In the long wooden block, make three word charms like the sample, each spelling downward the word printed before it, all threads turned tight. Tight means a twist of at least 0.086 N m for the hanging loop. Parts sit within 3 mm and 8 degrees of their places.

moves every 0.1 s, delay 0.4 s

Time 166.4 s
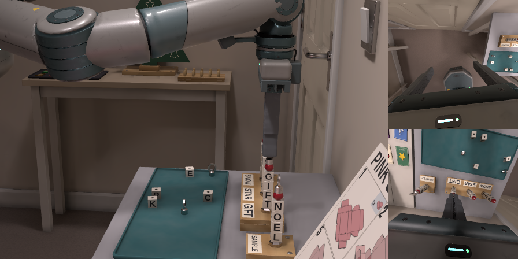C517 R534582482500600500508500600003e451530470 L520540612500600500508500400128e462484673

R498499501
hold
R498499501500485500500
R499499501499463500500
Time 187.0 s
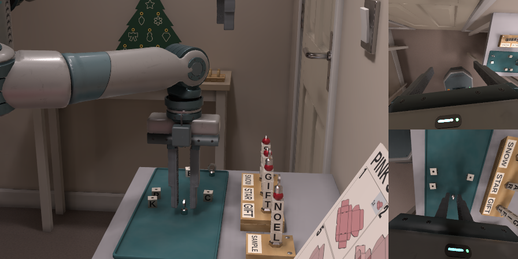C517 R496610490500600500599500489024e421540448 L520540612500600500508500400128e462484673

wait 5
R502497501500492500500
R506494502500483500500
R511489504500471500500
R514485506500462500500
R516482507500455500500
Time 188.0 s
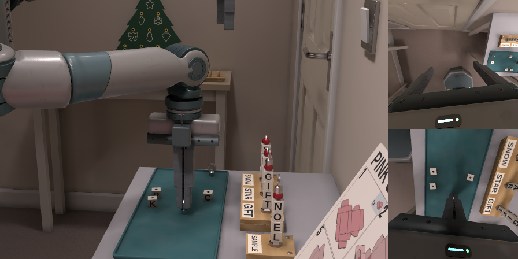C517 R496610490500600500599500489003e421540448 L520540612500600500508500400128e462484673

R516482507500453499500
R517481506500452499500
R517482506500452499500
R517481506499451500500
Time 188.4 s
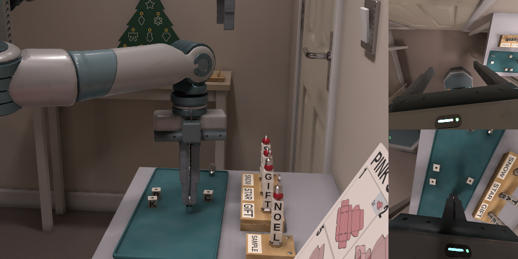C517 R499608491500600500599500515003e424539450 L520540612500600500508500400128e462484673

R517482506499451500500e519492512
R517482507499451500500
R517482506500452500500
R517481506500452499500
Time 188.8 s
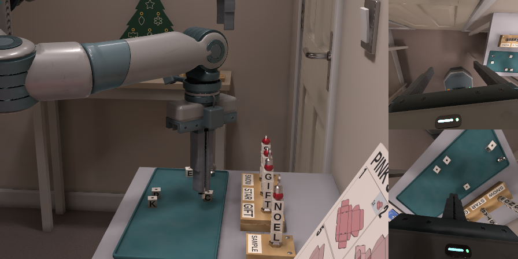C517 R505602493500600500577500564003e429538453 L520540612500600500508500400128e462484673

R517481506500452499500
R517481507500451499500
R516482507500451500500
R517482507500451500500
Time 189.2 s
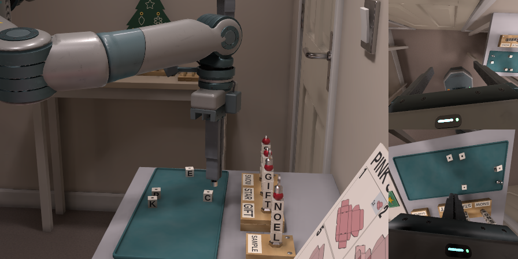C517 R510597495500600500531501595003e435536456 L521540612500600500508500400128e462484673

R517482507500452500500
R517482507500452500500
R516482506499452500500
R517482506499451500500
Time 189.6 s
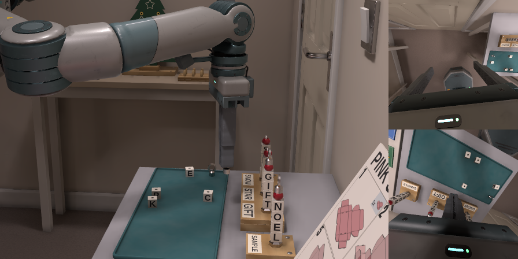C517 R516591496500600500476500597003e440533460 L520540612500600500508500400128e462484673

R517483506500451499500
R518484507500451500500
R518485507500452500500
R518486507499452500500
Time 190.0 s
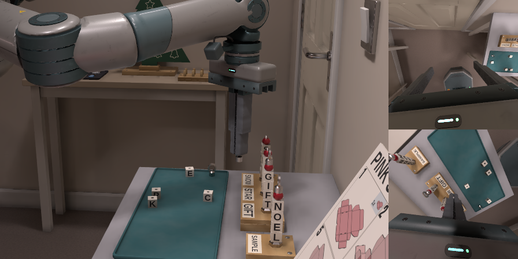C517 R522586498500600500429500571003e445531464 L521540612500600500508500400128e462484673

R518487507500453499500
R516491507500459499500
R513494505500468499500
R508497504499480500500
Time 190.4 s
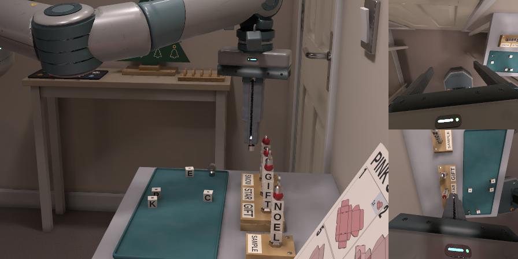C517 R529581500500600500403500523003e450527469 L520540612500600500508500400128e462484673

hold
hold
hold
hold
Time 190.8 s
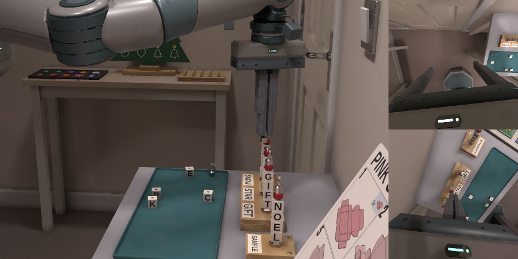C517 R534578502500600500403500475003e455525474 L520540612500600500508500400128e462484673

R499501499
R500504497501500500500
R501507497
R500507498
R499507500
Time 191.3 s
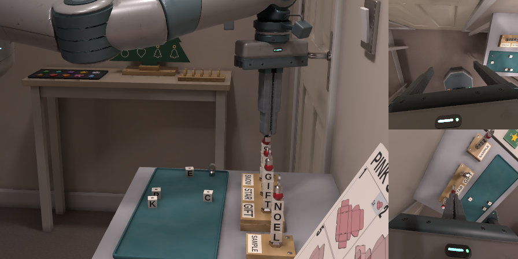C517 R536578502500600499406500467003e456524475 L520540612500600500508500400128e462484673

R499506501
R499504501
hold
R499500501
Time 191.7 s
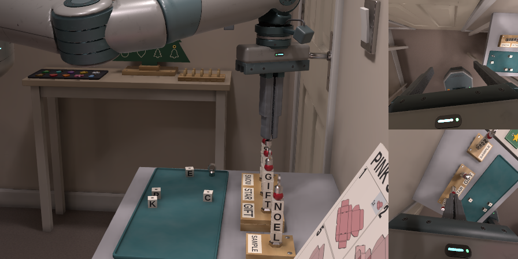C517 R536580501500600500406500467003e456525475 L521540612500600500508500400128e462484673

hold
hold
R499500501500520499500
R499500501500541499500
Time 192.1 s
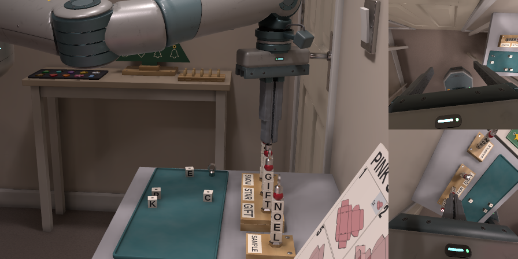C517 R536581501500600500406500467003e456526475 L520540612500600500508500400128e462484673

R499500501500558500500
R499500501500564500500
R499500501500565500500
R499500501500566499500
R499500501500566499500
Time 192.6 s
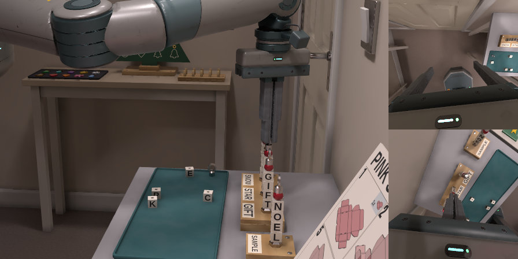C517 R536582501500600500401500483003e455526475 L520540612500600500508500400128e462484673

R499500501500566499500
R499500501500565499500
R499500501500562499500
R499500501500545499500
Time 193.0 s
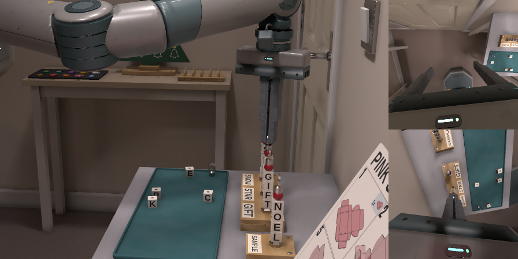C517 R536582501500600500415500552003e456527475 L520540612500600500508500400128e462484673

hold
R500500501500510499500
hold
hold
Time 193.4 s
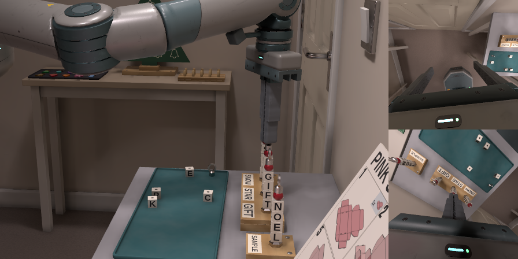C517 R536582501500600500472500596003e456529476 L520540612500600500508500400128e462484673

hold
R499499501500500500500
hold
hold
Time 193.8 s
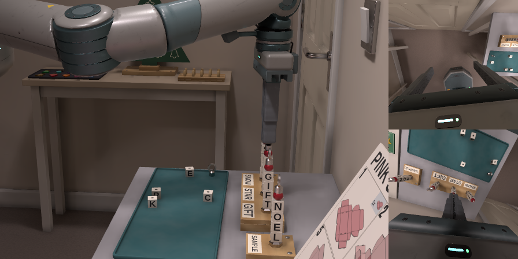C517 R536582501500600500493500600003e456529476 L520540612500600500508500400128e462484673

hold
hold
hold
hold
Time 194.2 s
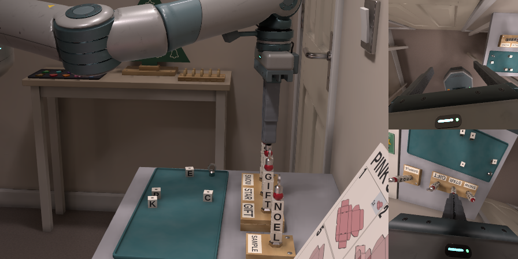C517 R536582501499600500494500600003e456529476 L521540612500600500508500400128e462484673

hold
R499499501500500500521
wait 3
R498498501500495499500
R499498500500475499500
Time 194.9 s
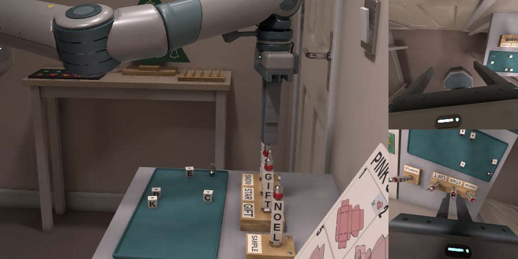C517 R536582501499600500494500600024e456529476 L520540612500600500508500400128e462484673

R499499500500452499500
R499499500500435500500
R499499501500429500500
R499499501500427500500
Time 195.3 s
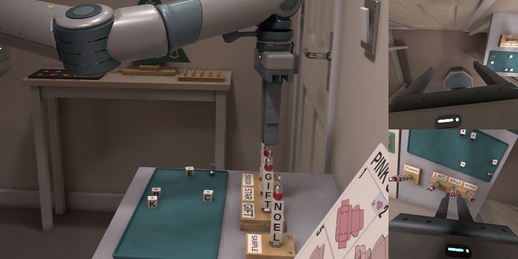C517 R536582501500600500491500600024e456529476 L521540612500600500508500400128e462484673

R499499501500427500500
R499499501500426500500
R499498501500426500500
R499498501500426500500
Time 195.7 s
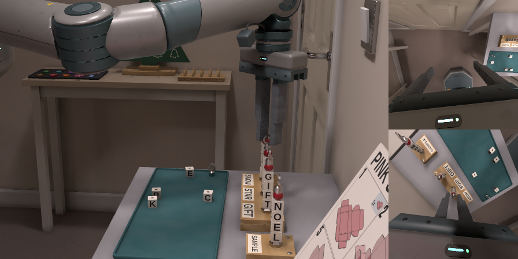C517 R536582501500600500429500570024e456528475 L521540612500600500508500400128e462484673

R499498501500426500500
R499499501500427500500
R498499501500427500500
R498499501500427500500
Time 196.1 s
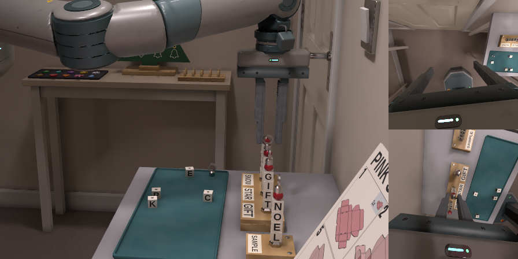C517 R536582501500600500400500494024e455527475 L520540612500600500508500400128e462484673

R498498501500429500500
R499498501500441500500
R499498501500456500500
R499499501500472500500
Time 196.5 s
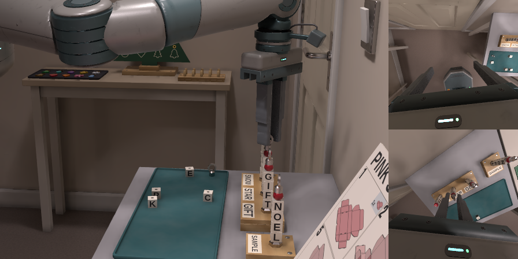C517 R536582501500600500437500422024e455526475 L520540612500600500508500400128e462484673

R498499501500484500500
hold
hold
hold
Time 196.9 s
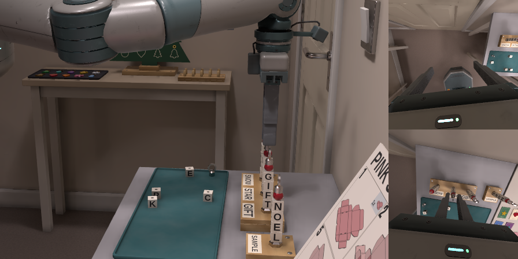C517 R536582501500600500497500400024e455525474 L520540612500600500508500400128e462484673

R499498501499500500476
hold
hold
hold
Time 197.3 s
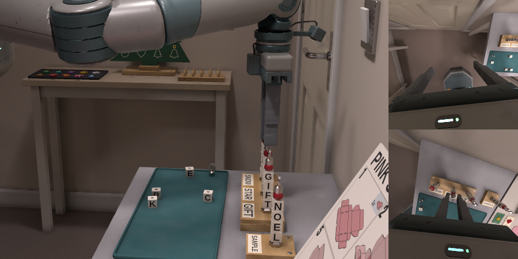C517 R536582501500600500506500400024e455525474 L520540612500600500508500400128e462484673

R498498500500505500500
R498498500500524500500
R498498501500545500500
R499499501500561499500
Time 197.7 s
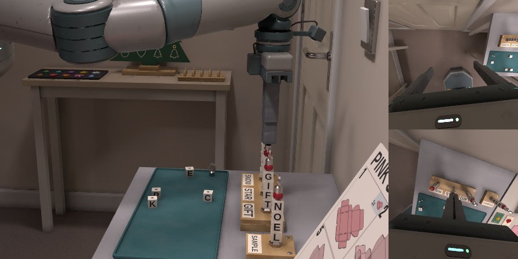C517 R536582501500600500507500400003e455525475 L521540612500600500508500400128e462484673

R499499501500567500500
R499499501500568500500
R499498501500569500500
R499498501500569499500
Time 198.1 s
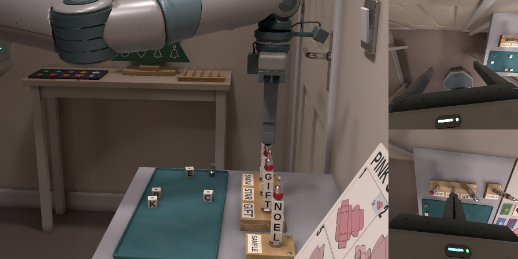C517 R536582501500600500477500403003e455525474 L520540612500600500508500400128e462484673

R499498501500569499500
R499498501500569499500
R499498501500569500500
R499498501500569500500
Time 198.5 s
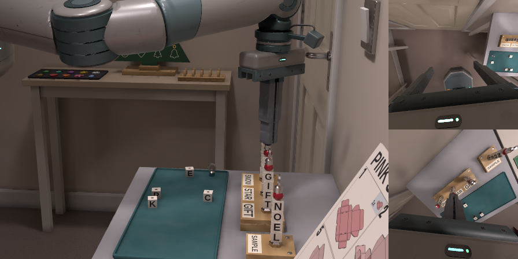C517 R536582501499600500415500447003e455526475 L521540612500600500508500400128e462484673

R499498501500569500500
R499498501499569499500
R499498501499569499500
R499498501500569499500
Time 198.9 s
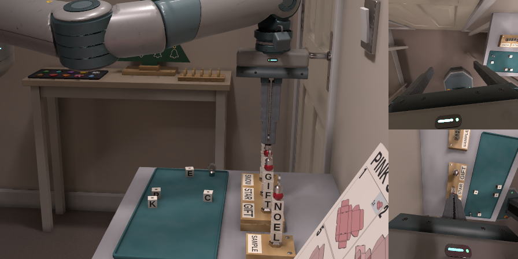C517 R536582501500600500402500522003e455527475 L520540612500600500508500400128e462484673

R499498501500564499500
R499499501500545499500
R499499501500524499500
hold
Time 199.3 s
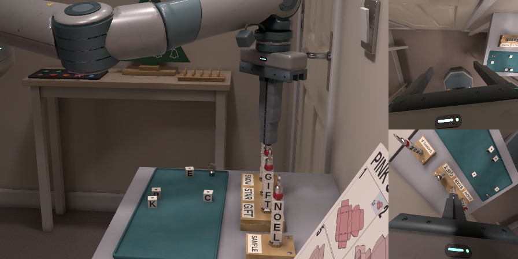C517 R536582501500600500447500585003e456528475 L520540612500600500508500400128e462484673

hold
hold
R499498501500500500521
hold
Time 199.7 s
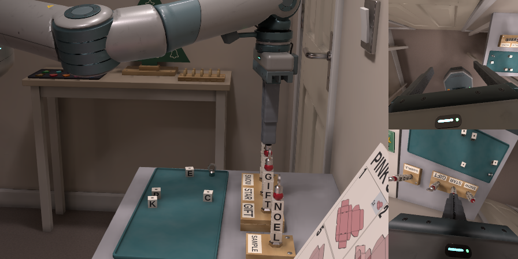C517 R536582501500600500492500600003e456529476 L520540612500600500508500400128e462484673

R499498501
hold
hold
R499499501500486499500
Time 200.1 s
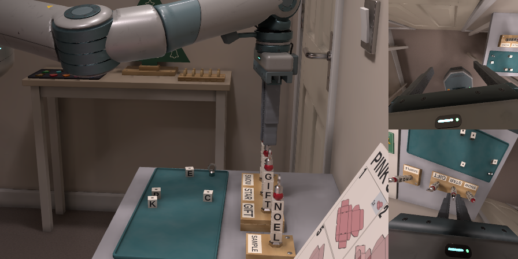C517 R536582501500600500493500600024e456529475 L520540612500600500508500400128e462484673

R499499501500463499500
R499499501500442500500
R499498501500431500500
R499498501500428500500
R498498501500427500500
R498498500500426500500
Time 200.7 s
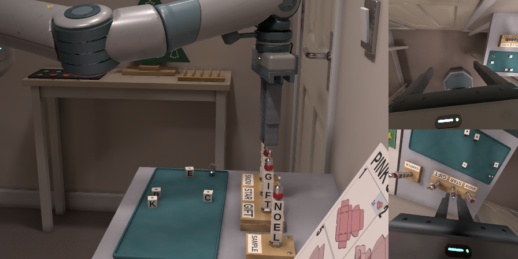C517 R536582501500600500480500598024e455529475 L520540612500600500508500400128e462484673

R498498501500426500500
R499499501500426500500
R499499501500427500500
R499499501500427500500
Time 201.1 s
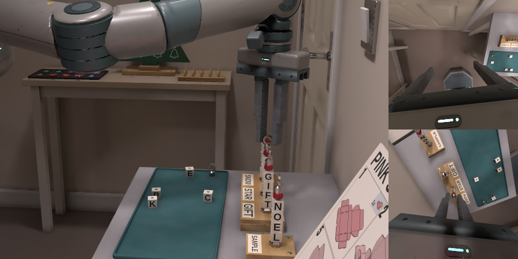C517 R536582501500600500416500554024e455527475 L521540612500600500508500400128e462484673

R499499501500427500500
R498498501500426500500
R498498501500426500500
R498498501500434500500
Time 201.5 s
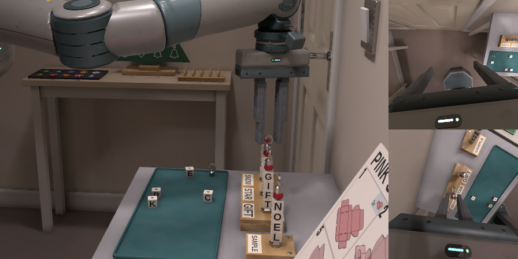C517 R536582501500600500404500474024e455526475 L520540612500600500508500400128e462484673

R499498501500448500500
R499498501500465500500
R499498501500479500500
hold
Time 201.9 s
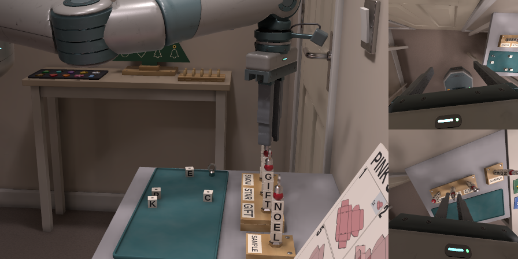C517 R536582501500600500455500411024e455525474 L521540612500600500508500400128e462484673

R499499501500496500500
hold
R499499501500500500476
hold
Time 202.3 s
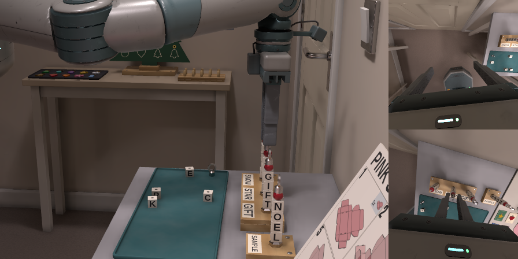C517 R536582501500600500503500400024e455524474 L521540612500600500508500400128e462484673

hold
hold
hold
R498498501500513499500
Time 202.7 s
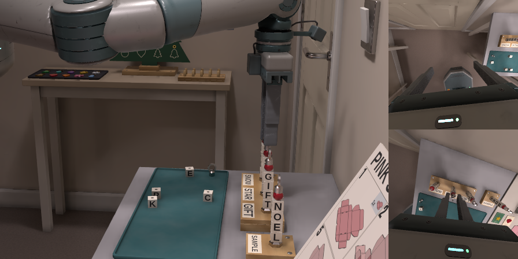C517 R536582501500600500506500400019e455524475 L520540612500600500508500400128e462484673

R498498501500534499500
R499498501500554500500
R499498501500565500500
R499498501500568500500
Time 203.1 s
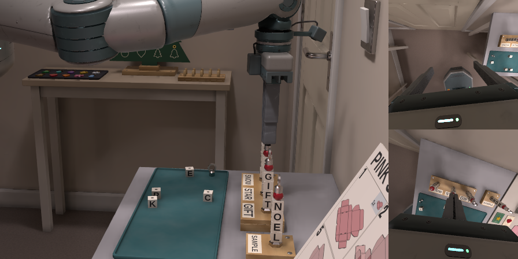C517 R536582501500600500506500400003e455525475 L520540612500600500508500400128e462484673

R499498501500569500500
R499498501500569500500
R499498501500569500500
R499498501500569500500
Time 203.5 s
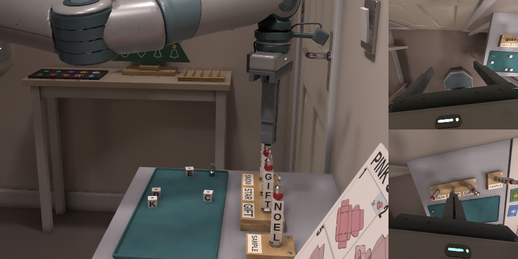C517 R536582501500600500450500413003e455525474 L521540612500600500508500400128e462484673

R499498501500569499500
R499498501500569499500
R499498501500569499500
R499498501500569500500
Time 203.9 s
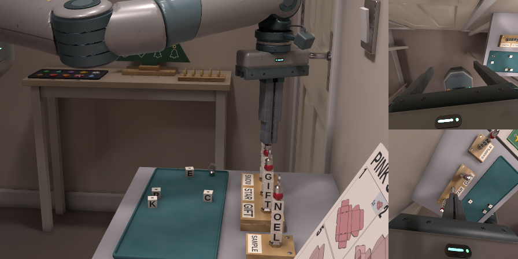C517 R536582501499600500404500474003e455526475 L521540612500600500508500400128e462484673

R499498501500569500500
R499498501500569500500
R499498501500569499500
R499499501500556499500
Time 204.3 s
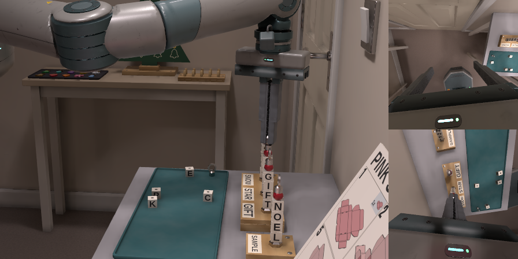C517 R536582501500600500413500549003e455527475 L520540612500600500508500400128e462484673

R499499501500534499500
R499499501500515499500
hold
hold
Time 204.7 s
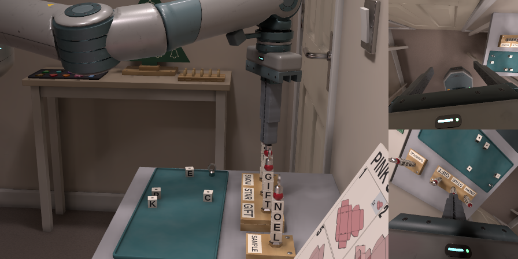C517 R536582501499600500473500596003e456528475 L521540612500600500508500400128e462484673

R499498501
R499498501500500499521
hold
hold
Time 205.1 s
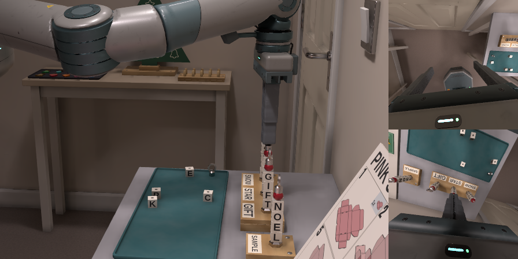C517 R536582501500600500494500600003e456529475 L520540612500600500508500400128e462484673

hold
R499499501500494500500
R499499501500474500500
R499499501500452500500
R499498501500436500500
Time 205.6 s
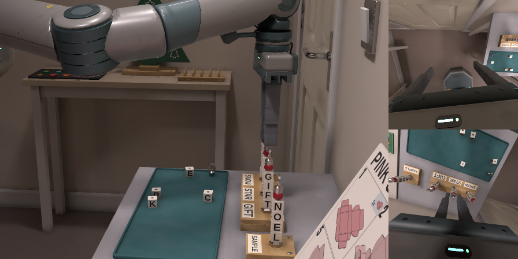C517 R536582501500600500494500600024e455529475 L521540612500600500508500400128e462484673

R499498500500429500500
R498498501499427500500
R498499501500426500500
R498498501500426500500
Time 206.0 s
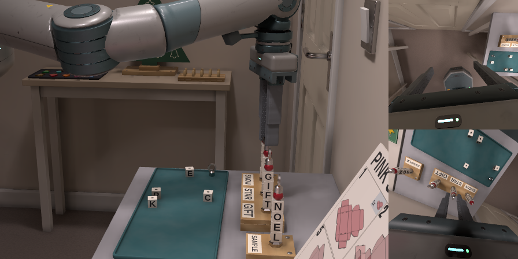C517 R536582501500600500471500596024e455529475 L521540612500600500508500400128e462484673

R499498501500426500500
R499498501500427500500
R499498501500427500500
R499499501500427500500
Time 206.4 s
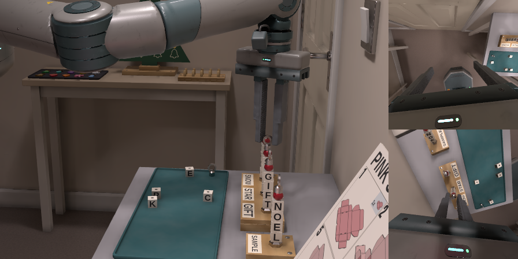C517 R536582501500600500411500545024e455527475 L520540612500600500508500400128e462484673

R499499501500426500500
R498499501500426500500
R498498501500429500500
R498498501500441500500
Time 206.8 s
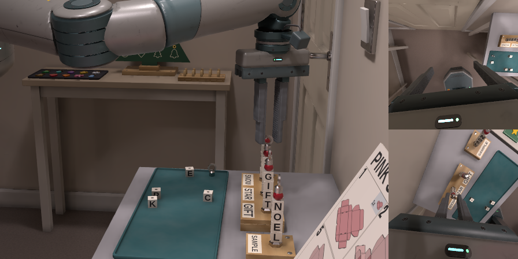C517 R536582501500600500407500464024e455526475 L520540612500600500508500400128e462484673

R499498501500456500500
R499498501500473500500
R499499501500484500500
hold
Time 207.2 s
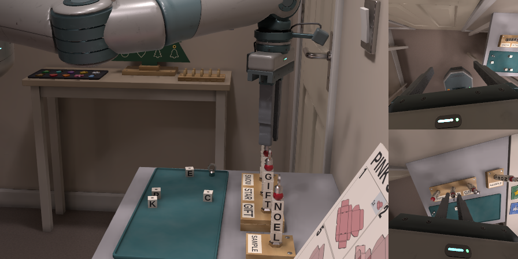C517 R536582501500600500464500407024e455525474 L521540612500600500508500400128e462484673

hold
hold
R499498501500500500476
hold
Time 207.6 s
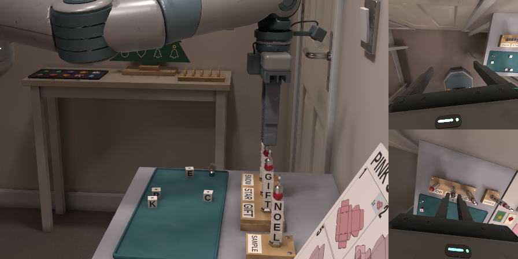C517 R536582501500600500504500400024e455524474 L520540612500600500508500400128e462484673

hold
hold
R498498501500505499500
R498498501500524499500
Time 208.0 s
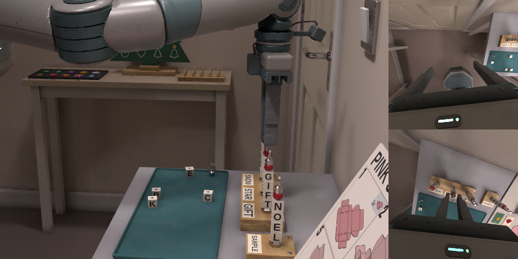C517 R536582501500600500507500400019e455524474 L520540612500600500508500400128e462484673

R499498501500545499500
R499498501500561500500
R499498501500567500500
R499498501500569500500
